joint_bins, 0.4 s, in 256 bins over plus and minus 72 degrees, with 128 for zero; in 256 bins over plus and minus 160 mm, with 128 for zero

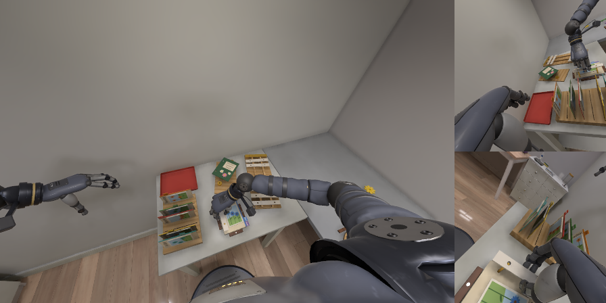R joints 31 41 -68 101 72 -49 -46, 377 -81 72, -1 1 -100, 1 100 1, 18, tips 16 30 124, 24 63 125, 6 63 125, -10 42 59, -22 41 53. L joints 43 75 -54 97 122 -53 -56, 484 315 281, 0 -24 -97, -51 84 -21, 96, tips 15 12 123, 21 -106 124, 4 -106 125, -13 -107 122, -28 -104 102. Torso joints 911. Base. Camera 126 -24 771, 64 -21 -74, -31 -95 0

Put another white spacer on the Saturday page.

125 124 127 119 129 132 121 8 128 128 128 128 128 128 128 128 128 128 128 128 128 128 128 128 128 128 128 128 128 128 255 128 128 128 128 128 128 128 128 128 128 128 128 128 128 128 128 128 128 128
